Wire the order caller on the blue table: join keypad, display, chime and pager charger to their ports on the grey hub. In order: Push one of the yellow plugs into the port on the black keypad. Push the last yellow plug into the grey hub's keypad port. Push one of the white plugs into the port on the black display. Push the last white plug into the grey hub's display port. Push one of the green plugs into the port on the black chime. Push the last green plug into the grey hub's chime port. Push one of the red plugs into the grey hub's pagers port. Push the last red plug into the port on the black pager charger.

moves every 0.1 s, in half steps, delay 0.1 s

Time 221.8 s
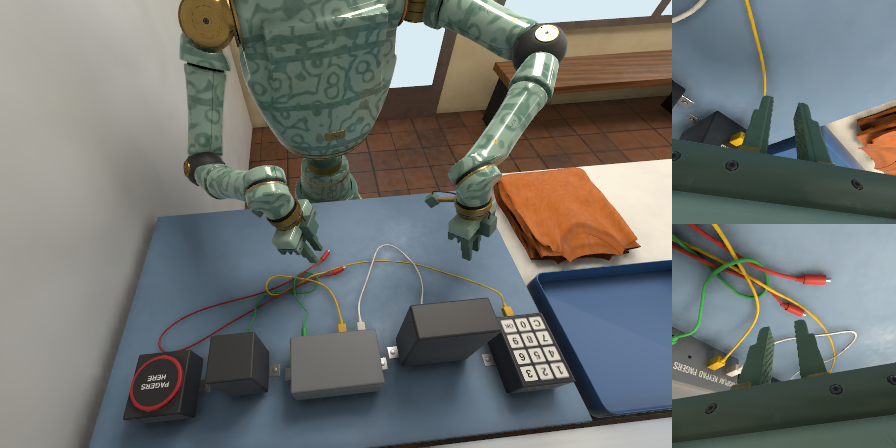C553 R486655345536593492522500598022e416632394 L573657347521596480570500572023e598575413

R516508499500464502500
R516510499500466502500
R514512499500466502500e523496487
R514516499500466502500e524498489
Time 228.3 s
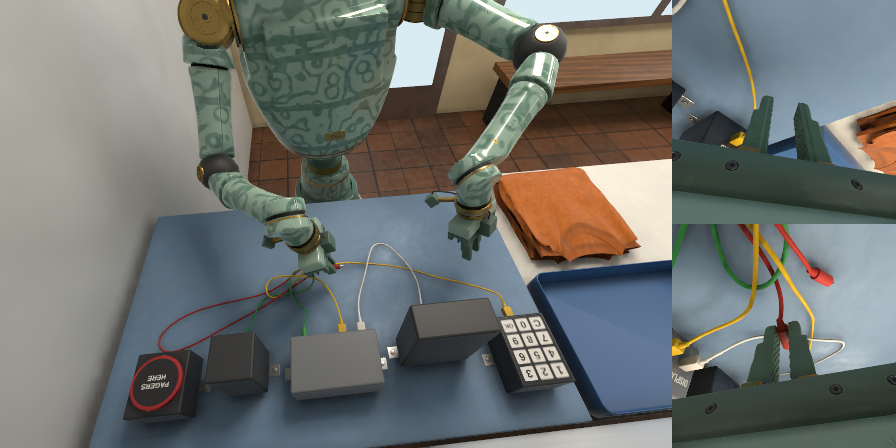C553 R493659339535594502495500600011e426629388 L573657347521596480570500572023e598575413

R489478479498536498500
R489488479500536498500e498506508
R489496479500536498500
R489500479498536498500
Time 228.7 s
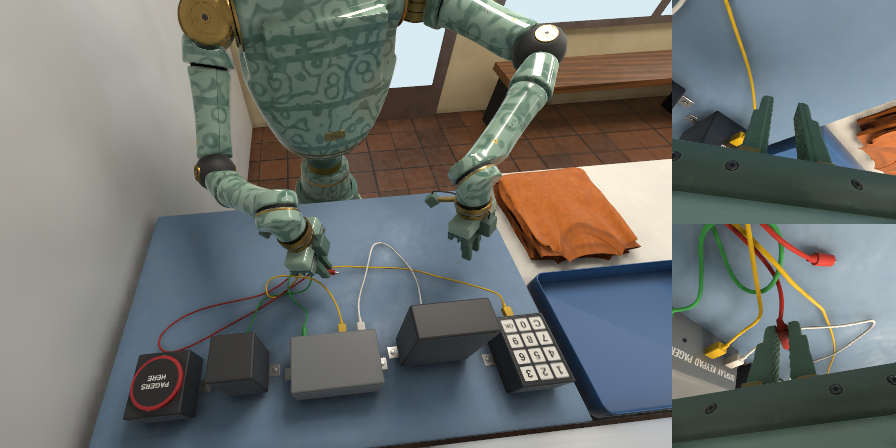C553 R491656334536593493519500598011e425630388 L573657347521596480570500572023e598575413

R487498479498536498500
R487498479498536498500
R489500479498536498500
R489500479498538498500
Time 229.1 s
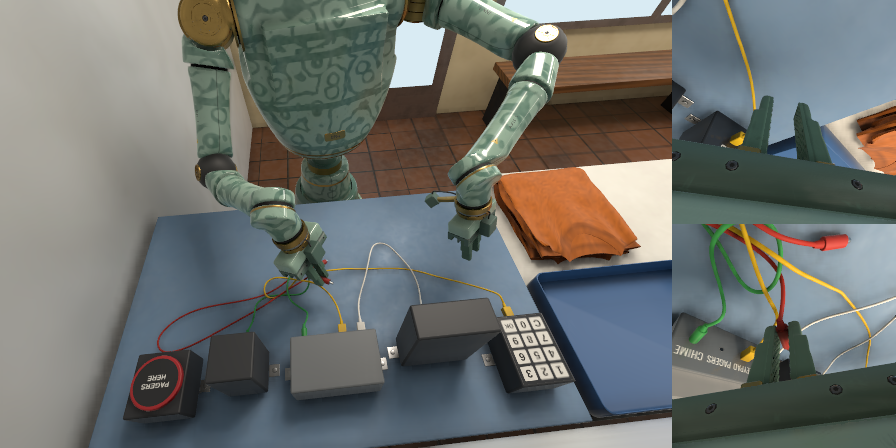C553 R489656330534592482546500589011e424631390 L573657347521596480570500572023e598575413

R489500479500536498500
R489498479498536498500
R489498478498536500500
R489500479498536500500
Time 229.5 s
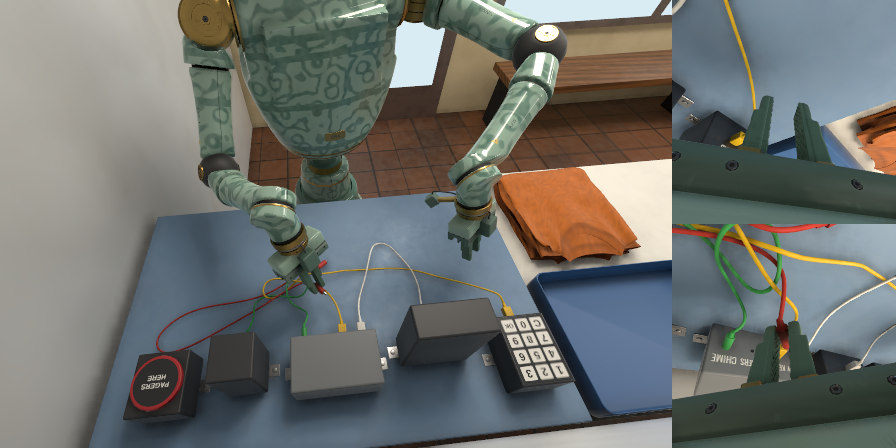C553 R486656324528592472571500570011e426632391 L573657347521596480570500572023e598575413

R489500479498536500500
R489504479498536498500e520506507
R487506479498536498500
R487508479496536500500
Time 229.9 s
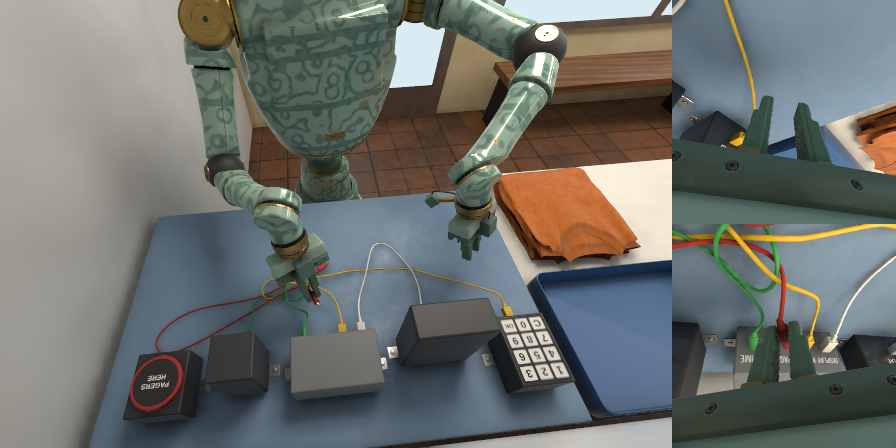C553 R484657320521591465586499551011e429633392 L573657347521596480570500572023e598575413

R489508479496536500500
R489508479498538500500
R489506479498536500500
R491506482498530500500
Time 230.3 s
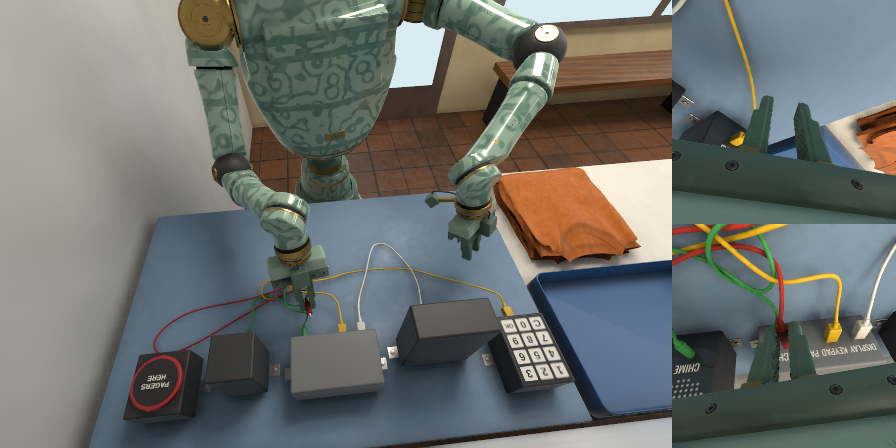C553 R481659315511590459597500524011e433633393 L573657347521596480570500572023e598575413

R493504488498524500500
R494500494
hold
R500500500500500500500
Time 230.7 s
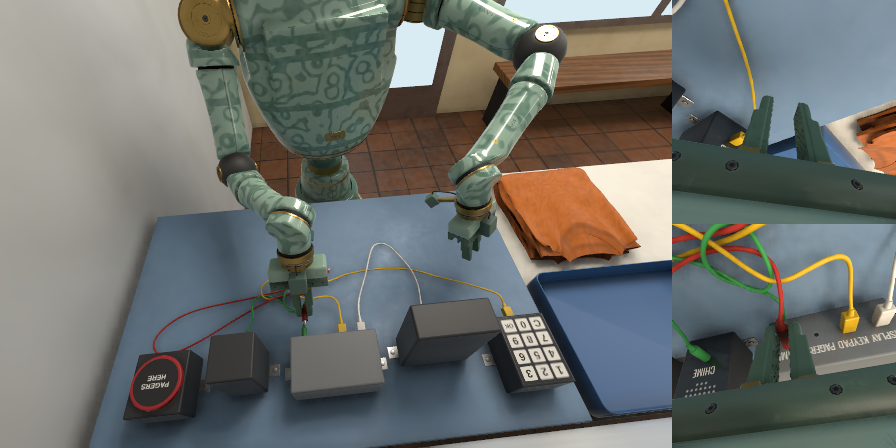C553 R480659313505590456599500510011e436633392 L573657347521596480570500572023e598575413

R500500502
R504500500
R518506497508500500500
R534512493516502501500
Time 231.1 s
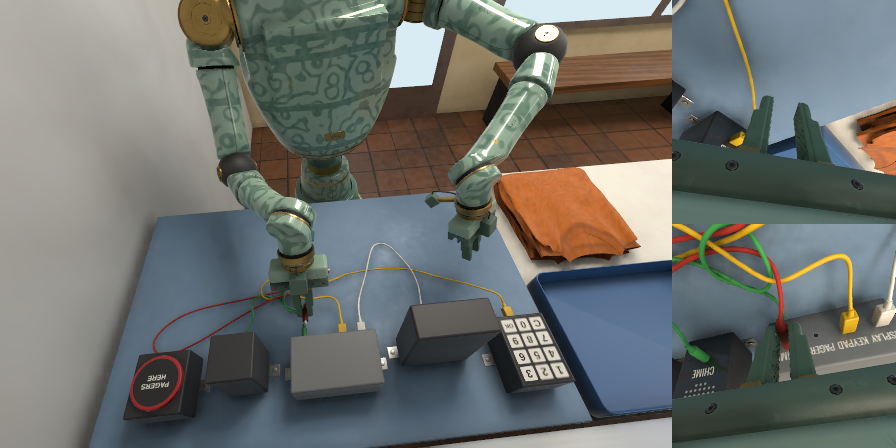C553 R481660313505590457599500510011e436633392 L573657347521596480570500572023e598575413

R541518488516502503500
R539524486512500503500
R525520485
R511510484
